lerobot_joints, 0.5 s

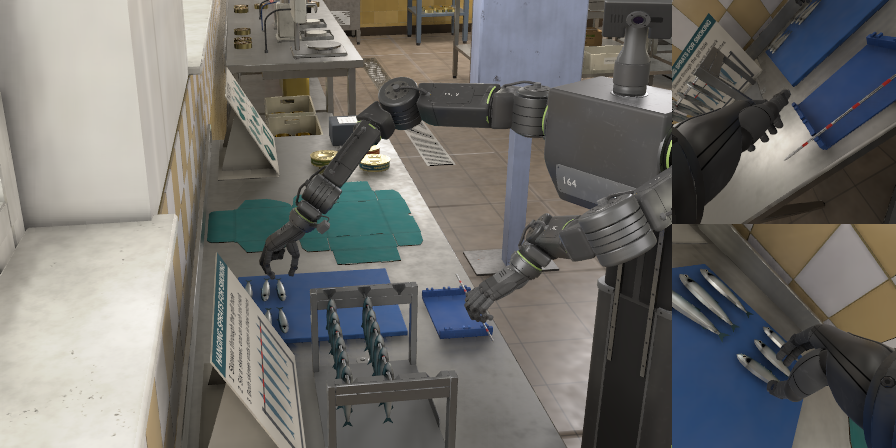R joints 91 68 -124 82 53 -35 71, 548 -499 59, 0 0 -100, 88 -47 0, 29, tips 13 18 104, 20 60 105, 5 60 105, -8 34 56, -17 33 50. L joints 84 8 -123 126 25 -75 108, 328 -64 58, 0 0 -100, -87 50 0, 0, tips 54 -80 67, 20 -68 88, 4 -71 93, -11 -66 89, -27 -57 76. Torso joints 826. Base. Camera 1448 952 890, -54 -75 -39, -80 59 -2
{"right_j1.pos": 90.9, "right_j2.pos": 68.3, "right_j3.pos": -123.9, "right_j4.pos": 82.1, "right_j5.pos": 52.8, "right_j6.pos": -34.9, "right_j7.pos": 71.0, "right_grip.pos": 36, "right_thumb_x.pos": 12.7, "right_thumb_y.pos": 18.5, "right_thumb_z.pos": 104.2, "right_index_x.pos": 20.0, "right_index_y.pos": 59.9, "right_index_z.pos": 105.0, "right_middle_x.pos": 5.2, "right_middle_y.pos": 60.1, "right_middle_z.pos": 105.4, "right_ring_x.pos": -8.2, "right_ring_y.pos": 33.7, "right_ring_z.pos": 56.0, "right_little_x.pos": -17.3, "right_little_y.pos": 32.9, "right_little_z.pos": 50.1, "left_j1.pos": 84.3, "left_j2.pos": 8.1, "left_j3.pos": -122.6, "left_j4.pos": 125.6, "left_j5.pos": 25.5, "left_j6.pos": -74.8, "left_j7.pos": 107.9, "left_grip.pos": 0, "left_thumb_x.pos": 54.2, "left_thumb_y.pos": -80.3, "left_thumb_z.pos": 67.2, "left_index_x.pos": 19.7, "left_index_y.pos": -67.7, "left_index_z.pos": 88.0, "left_middle_x.pos": 4.2, "left_middle_y.pos": -70.9, "left_middle_z.pos": 93.3, "left_ring_x.pos": -10.7, "left_ring_y.pos": -65.9, "left_ring_z.pos": 89.1, "left_little_x.pos": -26.9, "left_little_y.pos": -57.4, "left_little_z.pos": 76.3, "t1.pos": 826.2, "forward.pos": 0.0, "left.pos": 0.0, "turn_left.pos": 0.0}

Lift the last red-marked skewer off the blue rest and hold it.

{"right_j1.pos": 90.9, "right_j2.pos": 68.3, "right_j3.pos": -123.9, "right_j4.pos": 82.1, "right_j5.pos": 52.8, "right_j6.pos": -34.9, "right_j7.pos": 71.0, "right_grip.pos": 36, "right_thumb_x.pos": 12.8, "right_thumb_y.pos": 18.2, "right_thumb_z.pos": 104.3, "right_index_x.pos": 20.0, "right_index_y.pos": 59.3, "right_index_z.pos": 105.0, "right_middle_x.pos": 5.3, "right_middle_y.pos": 60.0, "right_middle_z.pos": 105.4, "right_ring_x.pos": -8.2, "right_ring_y.pos": 33.4, "right_ring_z.pos": 55.7, "right_little_x.pos": -17.8, "right_little_y.pos": 33.0, "right_little_z.pos": 50.1, "left_j1.pos": 80.2, "left_j2.pos": 7.5, "left_j3.pos": -125.2, "left_j4.pos": 121.9, "left_j5.pos": 21.1, "left_j6.pos": -73.6, "left_j7.pos": 108.3, "left_grip.pos": 0, "left_thumb_x.pos": 53.6, "left_thumb_y.pos": -81.1, "left_thumb_z.pos": 66.7, "left_index_x.pos": 19.1, "left_index_y.pos": -68.0, "left_index_z.pos": 87.6, "left_middle_x.pos": 4.2, "left_middle_y.pos": -71.0, "left_middle_z.pos": 93.4, "left_ring_x.pos": -10.7, "left_ring_y.pos": -66.0, "left_ring_z.pos": 89.2, "left_little_x.pos": -26.9, "left_little_y.pos": -57.5, "left_little_z.pos": 76.3, "t1.pos": 826.2, "forward.pos": 0.1, "left.pos": 0.1, "turn_left.pos": 0.0}
